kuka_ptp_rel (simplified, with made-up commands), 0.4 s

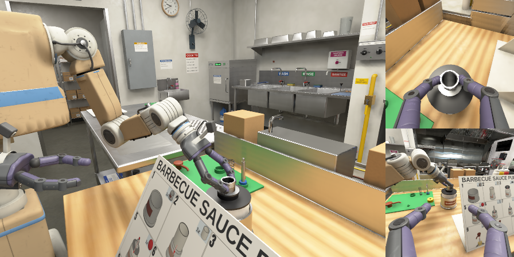R joints 0 -6 -39 107 -25 -33 94, 337 152 238, 47 86 -20, 88 -48 0, 75, tips 0 -46 146, 0 45 146. L joints 5 13 15 109 -19 -69 117, 488 436 154, 69 22 -69, 31 -95 1, 31, tips 0 24 147, 0 -24 147. Torso joints 641. Camera 806 59 436, -73 63 -28, 66 75 -5

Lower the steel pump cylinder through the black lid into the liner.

R: PTP_REL {A1 0.00, A2 0.04, A3 0.04, A4 0.03, A5 -0.06, A6 0.03, A7 0.06}
R: GRIP(74.7)
L: PTP_REL {A1 6.25, A2 -10.04, A3 14.37, A4 4.53, A5 -13.79, A6 -8.46, A7 -5.24}
L: GRIP(47.9)
L: SET_thumb({thumb_x 0.0, thumb_y 8.8, thumb_z 0.5})
L: SET_index({index_x 0.0, index_y -7.7, index_z 0.3})
